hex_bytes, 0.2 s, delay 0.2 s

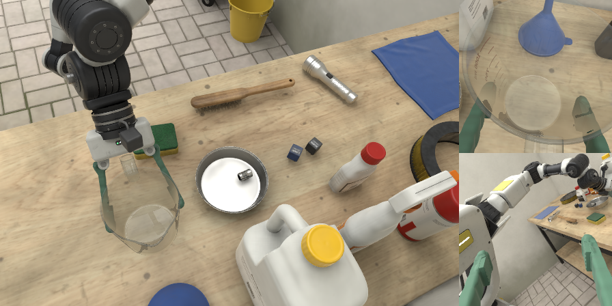R -674 344 614, 100 7 5, 2 38 -93, 124. L -93 582 201, 27 73 -63, -92 1 -39, 108. Camera 655, 9 87 49, 99 -10 0

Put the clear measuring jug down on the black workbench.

8008008008008008000007D97F782880080080035C
